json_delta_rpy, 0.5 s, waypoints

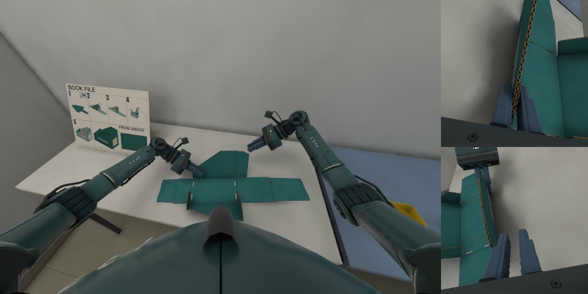R 549 -129 124, -4 77 -63, 98 -9 -16, 13. L 480 88 38, -19 -80 -57, -95 1 31, 8. Base. Head 0 46. Camera 110 0 578, 70 0 -72, 0 -100 0

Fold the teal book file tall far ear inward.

{"right": {"position": {"x": -50.0, "y": 9.9, "z": -60.0}, "rotation": {"roll": 0.4, "pitch": 0.1, "yaw": 0.6}}, "left": {"position": {"x": -0.1, "y": -0.8, "z": -1.8}, "rotation": {"roll": 0.8, "pitch": -0.1, "yaw": 0.4}, "grip": 0.06}, "base": {"forward": 0.2, "left": 0.3, "turn_left": 0.0}, "head": {"pan": 0.2, "tilt": 0.0}}
